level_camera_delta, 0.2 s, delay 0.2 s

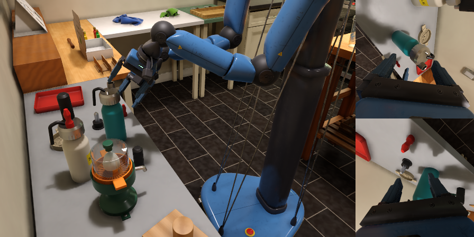R -205 526 938, -61 73 -31, 78 48 -40, 68. L -181 410 820, -61 79 9, -79 -61 -3, 94. Base. Camera 640, -1 55 83, 100 1 0

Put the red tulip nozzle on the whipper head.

R474513539549458460474 L518556497571444534500 B500500500
